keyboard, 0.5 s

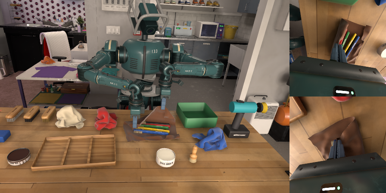R -20 568 859, -1 100 0, -2 0 100, 2. L 123 491 928, 1 100 0, 3 0 -100, 2. Base. Camera 604, 2 43 90, 100 -6 0

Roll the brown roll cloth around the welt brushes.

R> a7 r19 w8 x2 L> w1
